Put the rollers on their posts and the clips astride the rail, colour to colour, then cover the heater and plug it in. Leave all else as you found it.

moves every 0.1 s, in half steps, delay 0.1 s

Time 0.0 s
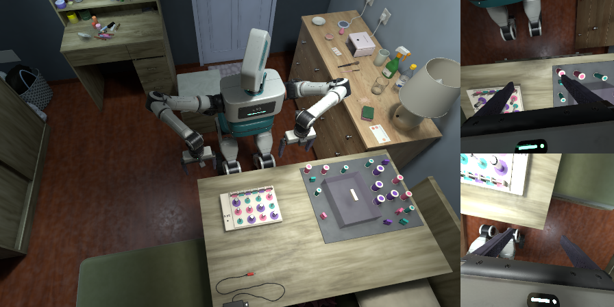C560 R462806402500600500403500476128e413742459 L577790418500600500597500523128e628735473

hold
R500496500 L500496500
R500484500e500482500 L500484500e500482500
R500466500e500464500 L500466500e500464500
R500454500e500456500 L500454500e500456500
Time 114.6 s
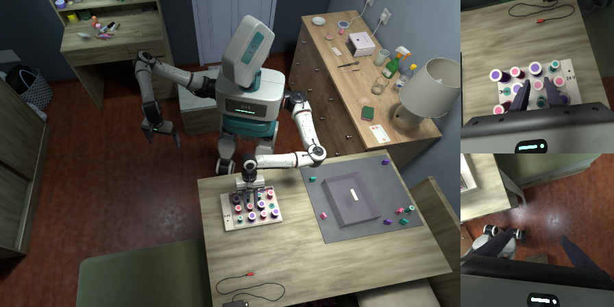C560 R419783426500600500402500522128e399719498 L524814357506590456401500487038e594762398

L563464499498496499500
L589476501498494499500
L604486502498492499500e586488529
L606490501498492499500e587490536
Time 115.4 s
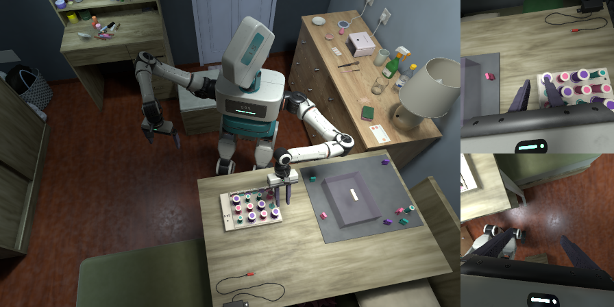C560 R419782426500600500402500522128e399719498 L564805357510588454402500478038e625758410

L606500501499492497500
L606500501499492497500
L606500501498492499500e560498569
L606500501496490498500
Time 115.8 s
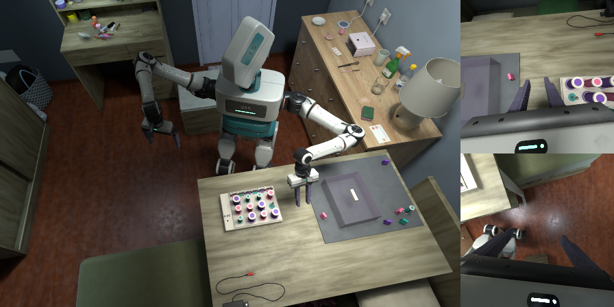C560 R419782426500600500402500522128e399719498 L588805357513588454404500472038e641760424

L606500501496490498500
L606500503498492499500
L606498501498492499500
L606498501496490498500
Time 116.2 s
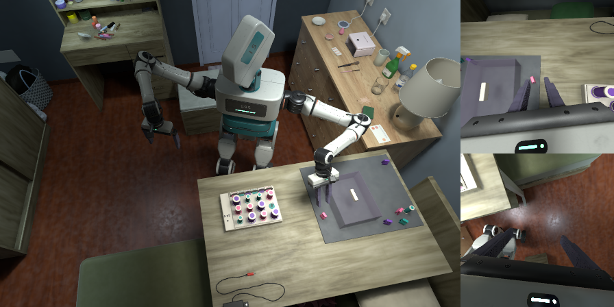C560 R419783426500600500402500522128e399718498 L612805357517586453406500466038e651760440

L606500503496490498500
L606500503499492497500
L606500501499492497500
L606500501496490498500
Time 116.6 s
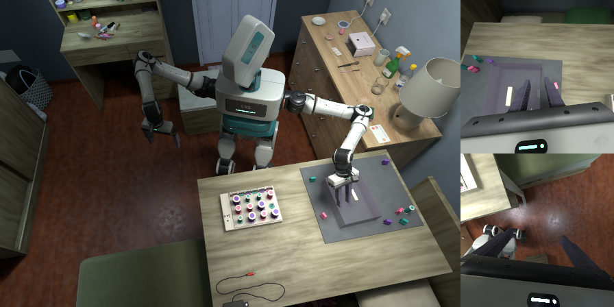C560 R419782426500600500402500522128e399718498 L635805357521586453408500460038e657760453

L606498501496490498500
L606498503496492498500
L606500503496492498500
L606498501496492498500e505504518
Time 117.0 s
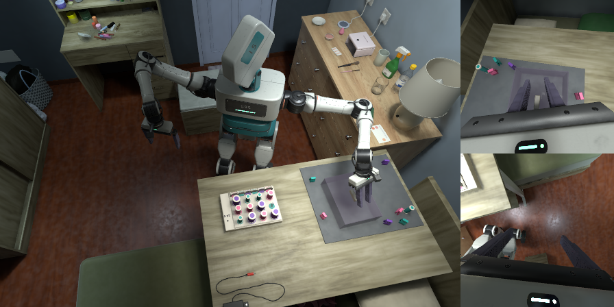C560 R419782426500600500402500522128e399718498 L659805358525584452411500454038e659759462

L606498501496492498500e502506510
L606500503497490496500e503502504
L606502503499490497500e500500496
L605504500496492498500e498500490
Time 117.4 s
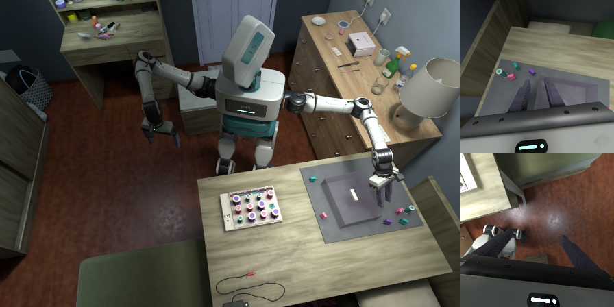C560 R419782426500600500402500522128e399719498 L683805358529583453415500448038e659760464

L605508500496492498500e498502486
L604510502497492496500
L604516502497494496500
L600526500499494497500
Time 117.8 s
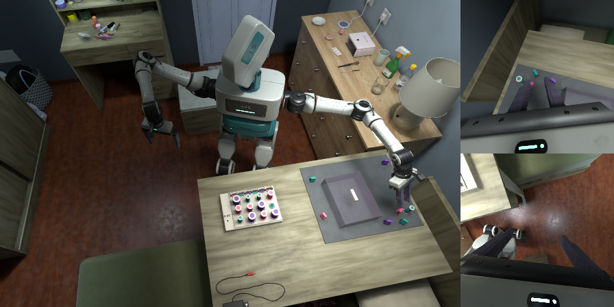C560 R419783426500600500402500522128e399719498 L707807358533582453418500443038e659760461

L587540500499494497500
L570548498497494496500
L545546500
L518538500
